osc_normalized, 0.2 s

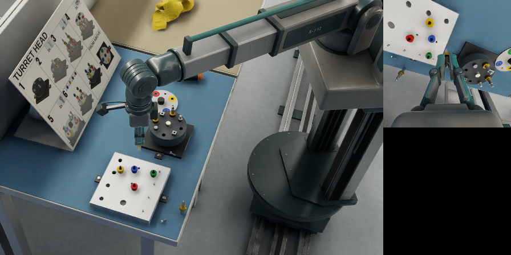R 681 304 921, 0 0 -100, 0 -100 0, 7. Camera 724 1187 2065, -13 -62 -78, -99 12 7

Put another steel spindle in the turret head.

[-0.200, -0.151, 0.034, 0.000, 0.000, 0.000, 0.90]
